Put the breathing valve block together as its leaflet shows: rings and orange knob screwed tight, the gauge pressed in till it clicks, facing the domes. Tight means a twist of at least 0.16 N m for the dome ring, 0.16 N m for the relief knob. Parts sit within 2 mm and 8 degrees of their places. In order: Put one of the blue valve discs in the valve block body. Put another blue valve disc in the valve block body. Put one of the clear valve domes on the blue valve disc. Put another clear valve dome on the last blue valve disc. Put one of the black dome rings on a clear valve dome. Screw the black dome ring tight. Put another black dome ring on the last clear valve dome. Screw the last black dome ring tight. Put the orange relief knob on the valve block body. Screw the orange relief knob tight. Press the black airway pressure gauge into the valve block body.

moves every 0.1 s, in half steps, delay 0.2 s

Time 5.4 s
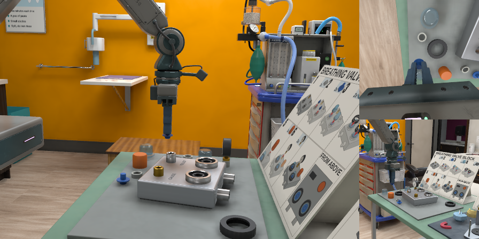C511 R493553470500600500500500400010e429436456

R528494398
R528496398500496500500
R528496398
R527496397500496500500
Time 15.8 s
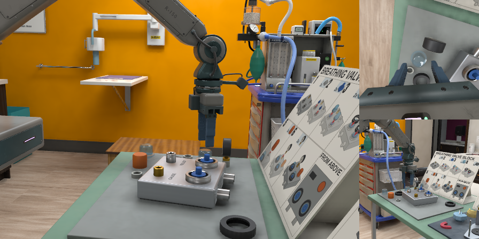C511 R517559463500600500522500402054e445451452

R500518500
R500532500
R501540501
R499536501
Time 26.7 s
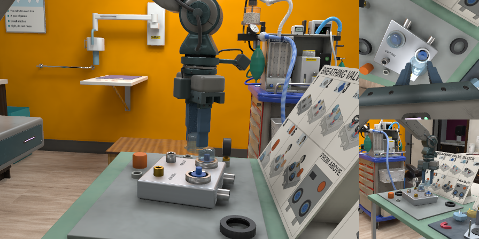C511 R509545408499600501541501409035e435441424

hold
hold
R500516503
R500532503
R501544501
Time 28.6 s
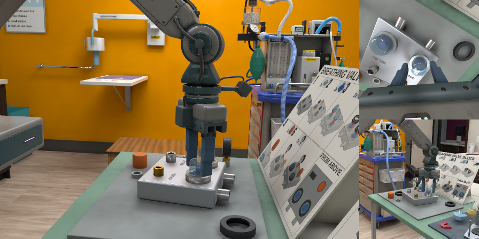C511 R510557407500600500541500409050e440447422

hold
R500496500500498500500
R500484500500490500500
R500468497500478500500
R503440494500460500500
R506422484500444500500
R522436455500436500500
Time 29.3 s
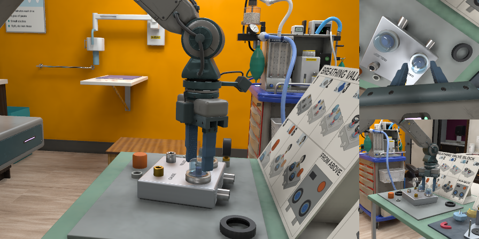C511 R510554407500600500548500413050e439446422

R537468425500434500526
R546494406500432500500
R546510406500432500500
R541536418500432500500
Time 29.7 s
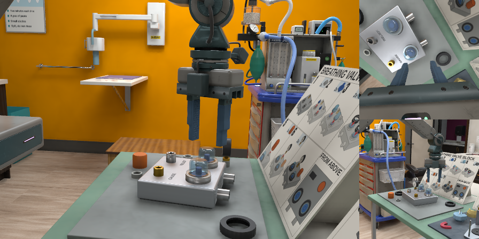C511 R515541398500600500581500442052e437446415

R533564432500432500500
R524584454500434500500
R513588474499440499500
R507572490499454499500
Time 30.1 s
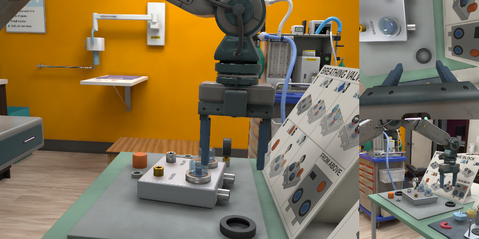C511 R523548380500600500599500488076e443461403

R503548497499468499500
R500522500500482500500
R499508501500494500500
hold
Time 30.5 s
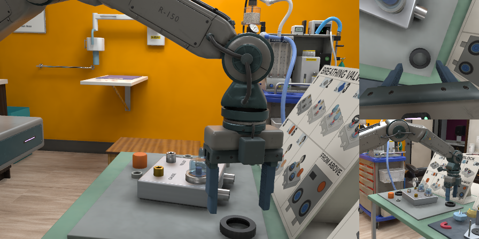C511 R525563377500600500597500523076e446471398

hold
R502512504
R503526506
R503534506
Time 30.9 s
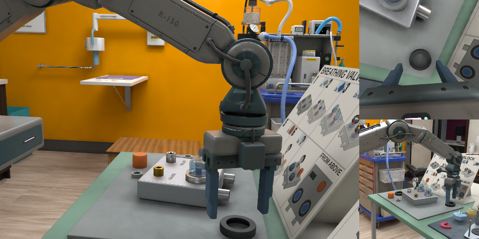C511 R525564377500600500597500525076e447471398

R501530501
R500518500
R500506500
hold
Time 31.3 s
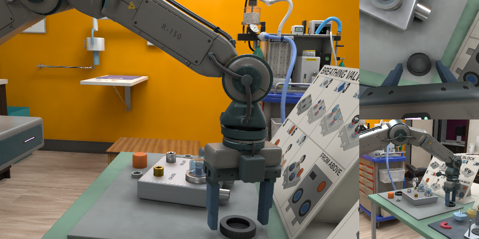C511 R525570378500600500597500525076e448474398

R500500500500500500460
R500500500500500500460
R500500500500500500460
R500500500500500500490
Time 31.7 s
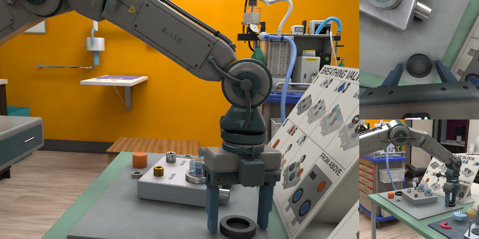C511 R526571378500600500597500525067e448475398

R500500500500500500490
R500500500500500500490
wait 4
R499486499500488500500
R497468500500472500500
R497438503500454500500
R496420510500440500500
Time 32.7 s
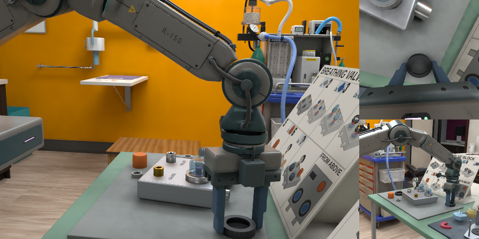C511 R525570378500600500596500528056e448474398

R486416530500432500500
R471428552501428501500
R460450572500424500500
R455472584500424500500
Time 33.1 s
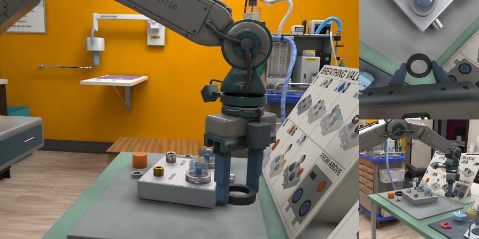C511 R524556381500600500577500564056e443466397

R453488587501428501500
R457492582501434501500
R469494561501448501500
R479494538500464500500e486490492
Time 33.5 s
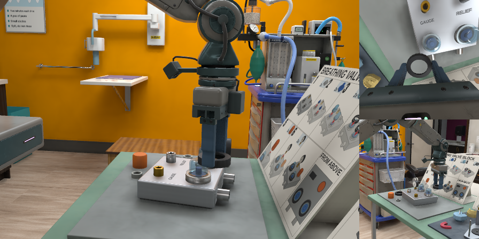C511 R515548397501600500532500595056e435453400

R491498519500482500500e492500488
hold
hold
hold
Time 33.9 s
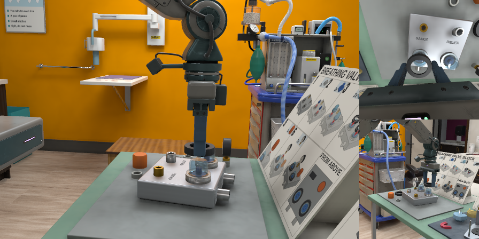C511 R510547407501600500504500600056e432449400

R499516501500500500507
R500534503
R500548503
R500548500
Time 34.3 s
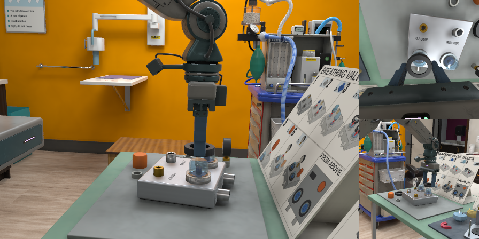C511 R510548407500600500504500600056e432450399

R500538500
R500524500500504500500
R500512500500524500500
R500504500500550500500
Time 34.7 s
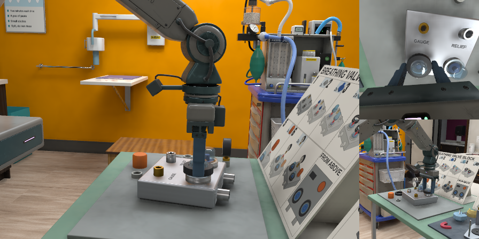C511 R510558407500600500504500600056e435454398

R500504500500578500500
R500504500500600500500
R500504500500610500500
R501504501500612500500
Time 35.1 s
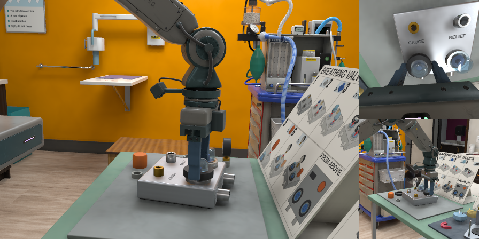C511 R510559407500600500537500593056e436453401

R501504501500610500500
R501504501500610500500
R501504501500612500500
R501504501500612500500
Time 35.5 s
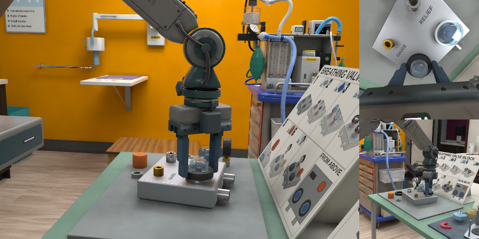C511 R510559407500600500592500539056e438450408

R501504501500610500500
R501504501500610500500
R501502501499612499500
R501502501499612499500
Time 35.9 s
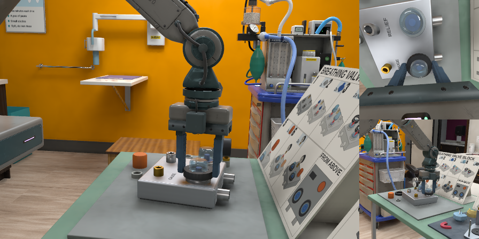C511 R510559407500600500592500461056e440449416

R501502501501612499500
R501502501501612499500
R501502501499610499500
R501502501500610500500
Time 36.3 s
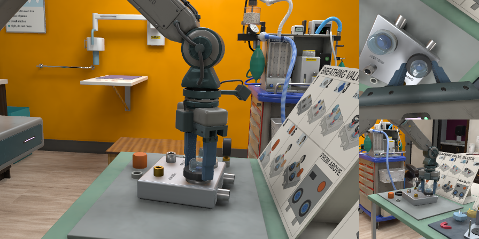C511 R510559407500600500536500407056e441448423

R501502501500612500500
R501502501500612500500
R501502501500610500500
R501502501500610500500
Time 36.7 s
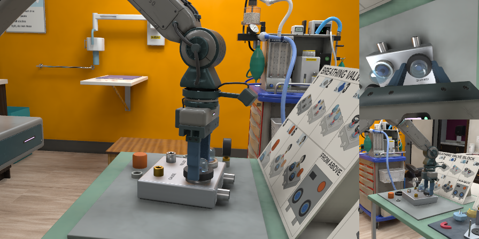C511 R510559407500600500458500409056e443449430

R501502501500612500500
R501502501500612500500
R501502501500610500500e512514543
R501502501500610500500
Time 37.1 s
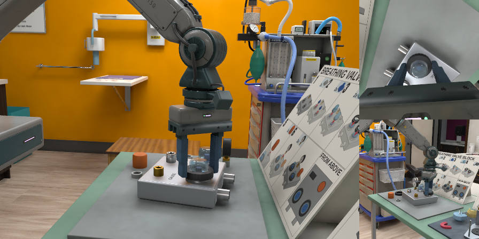C511 R510559406500600500406500467056e445450437

R501502501500612500500
R501502501500612500500
R501502501500610500500
R501502501500610500500
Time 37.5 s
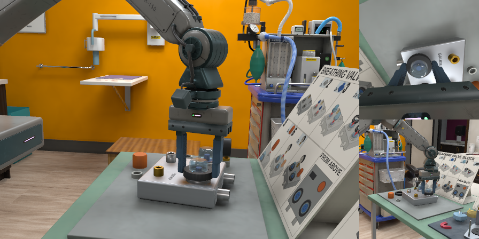C511 R510559406500600500411500545056e447453445

R501502501500610500500
R501502501500612500500
R500502500500612500500
R500502500500608500500
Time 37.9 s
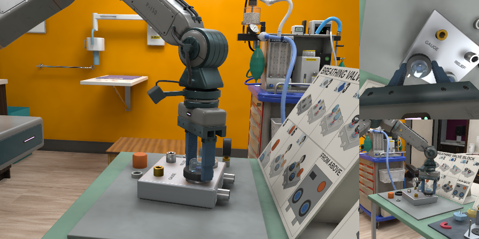C511 R510559406500600500469500595056e449457452

R500502500500590500500
R500502500500570500514
R501502501500542500500
R501502501500518500500
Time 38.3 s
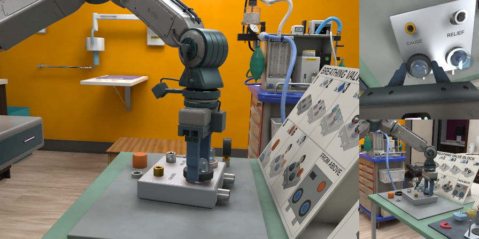C511 R510559406500600500542500591056e451461458

R500500500
hold
hold
hold
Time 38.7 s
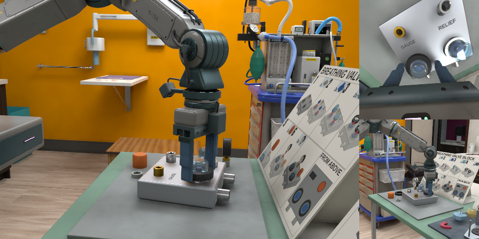C511 R510559406500600500559500581070e451462459

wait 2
R499486499500486500500
R498474496500468500500
R500478497500452500500
R499492499500442500500e494488489
R500498500500446500500e497492492
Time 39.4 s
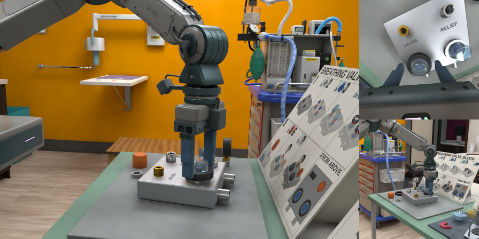C511 R510557406500600500550500587070e450460458

R500498500500460500500
R500500500500478500500
hold
hold
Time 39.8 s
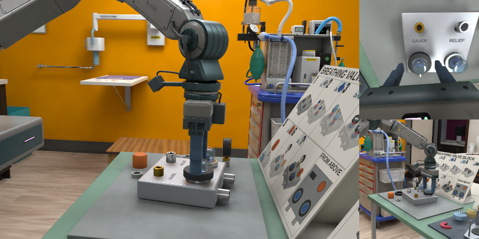C511 R510555406500600500515500599070e449458456

hold
R500500500500500500470
hold
hold
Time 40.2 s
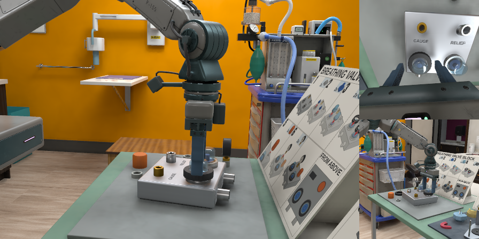C511 R510556406500600500512500599070e449458456

hold
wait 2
R500500500500500500506
hold
hold
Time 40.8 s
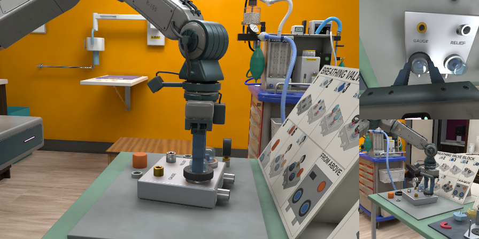C511 R510556406500600500512500599040e449458456

hold
R500498500500500500493
hold
hold
hold
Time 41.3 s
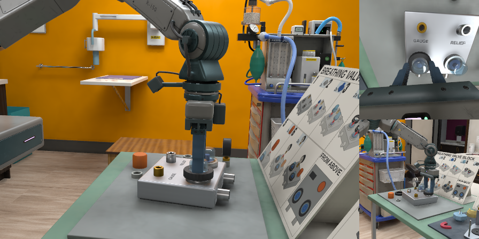C511 R510556406500600500512500599039e449458456

hold
hold
R500500500500500500506
hold
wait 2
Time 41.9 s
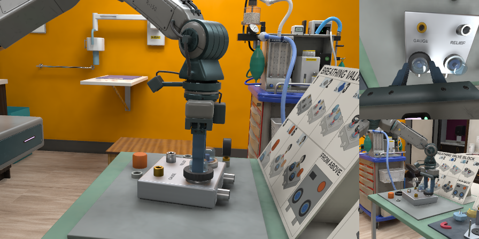C511 R510555406500600500512500599045e449458456

R500500500500500500494
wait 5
R499500499500500500509
hold
hold
R500500500
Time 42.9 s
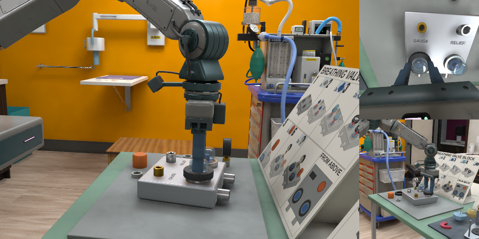C511 R510556406500600500512500599039e449458456

hold
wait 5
R500500500500500500490
hold
hold
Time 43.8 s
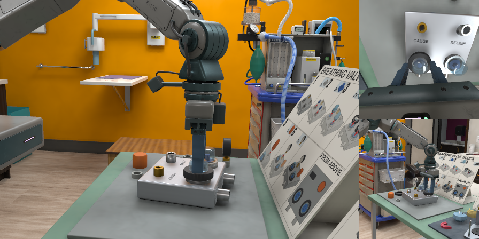C511 R510556406500600500512500599048e449458456

hold
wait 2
R500500500500500500510
hold
hold
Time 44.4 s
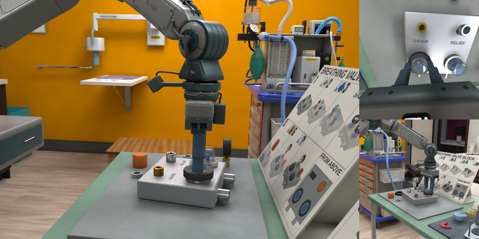C511 R510556406500600500512500599038e449458456

hold
hold
R500500506
hold
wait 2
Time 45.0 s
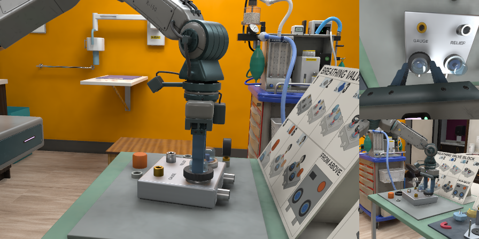C511 R510556406500600500512500599048e449458456

R500500500500500500490
hold
hold
hold
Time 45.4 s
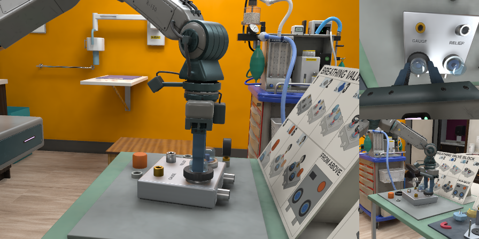C511 R510556407500600500512500599038e449458457

hold
hold
R500500500500500500510
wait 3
R499498499
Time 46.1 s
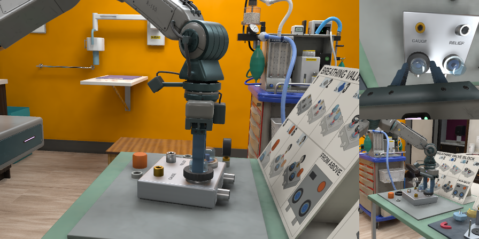C511 R510556407500600500512500599048e449458457

R498498496
R500500494
hold
hold
hold
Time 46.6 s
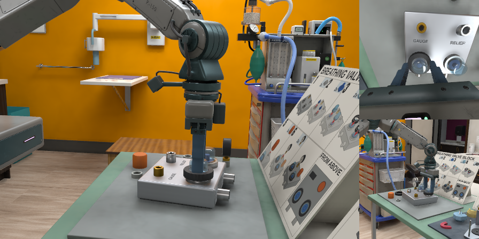C511 R510556406500600500512500599048e449458456

R499500499500500500491
hold
hold
hold
R500498500500500500531
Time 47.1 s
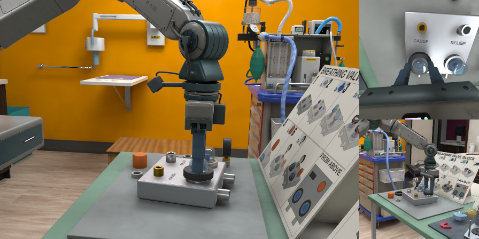C511 R510556406500600500512500599039e449458456

hold
hold
hold
R501508501500492500500
R500520503500478500500
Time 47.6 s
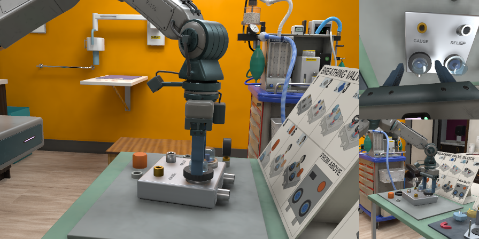C511 R510555406500600500512500599070e449458456

R500522503500450500500
R500512500500418500500
R500502500500398500500
R500498500501392499500
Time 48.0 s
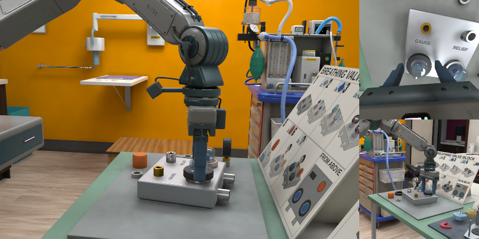C511 R510559406500600499493500600070e449458455

R499500501500390500500
R500500500500390500500
R500500500500390500500
R500498500500390500500
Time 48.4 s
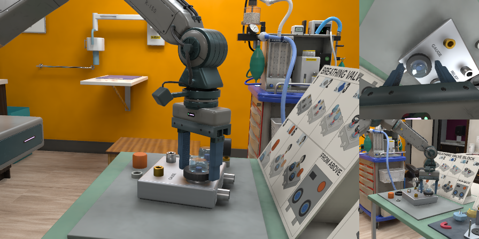C511 R510559406500600500426500567070e447454448

R500498500500390500500
R500500500500390500500
R500500500500390500500
R499500499500390500500
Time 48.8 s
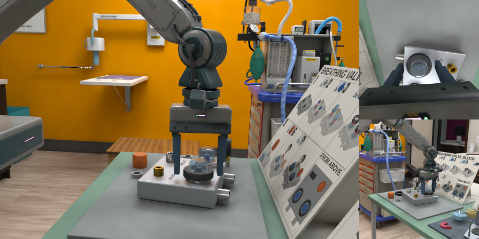C511 R510559407500600500400500493070e445451440

R500500500500390500500
R500500500500392500500
R500500500500392500500
R500500500499390501500
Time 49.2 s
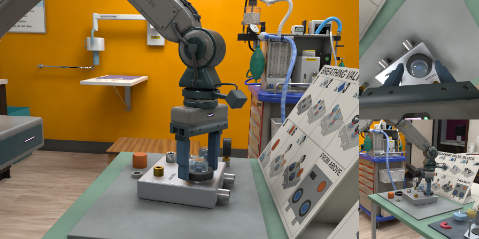C511 R510559407500600500436500423070e443449433

R500500500499390501500
R500500500500390500500
R499500499500390500500
R499500499500390500500
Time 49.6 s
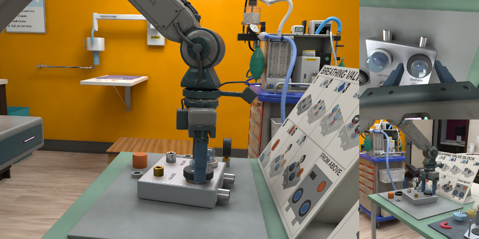C511 R510559407500600500511500401070e442448426

R500500500500390500500
R500500500500390500500
R500500500500390500500
R499500501499392501500
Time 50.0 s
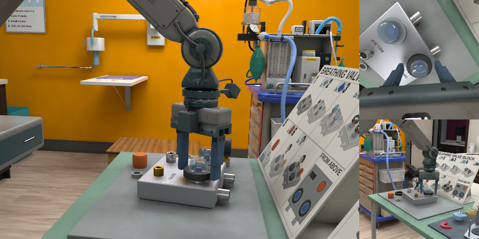C511 R510559407500600500579500439070e440448418

R500500500499392501500e495506473
R500500500500390500500
R500500500500390500500
R500500500500390500500
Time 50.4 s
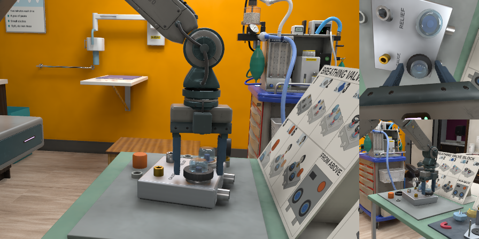C511 R510559407500600499599500514070e438450411

R500500500501402501500
R500500500501420501500
R500500500500446500460
R500500500500472500460
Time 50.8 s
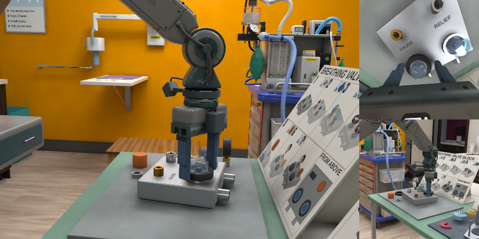C511 R510559407500600500561500580070e437452404

R500500500500490500460
R500500500500498500490
R500500500500502500490
R500500500500502500490
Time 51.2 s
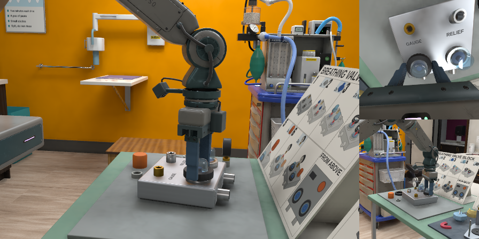C511 R510559407500600500538500593057e436453401

hold
hold
hold
R500500500500546500507
R500500500500592500500
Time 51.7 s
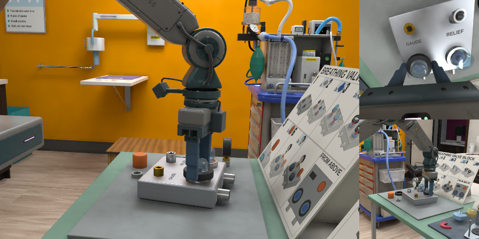C511 R510559407500600500538500592057e436453401

R500500500500614500500
R500500500500614500500
R500500500499614499500
R500500500499614499500
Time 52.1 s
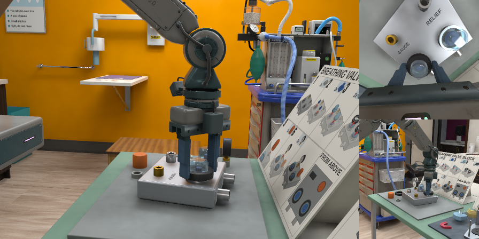C511 R510559407500600500586500552057e437451406

R500500500500614500500
R500500500501614499500
R500500500500614497500
R500500500499616499500
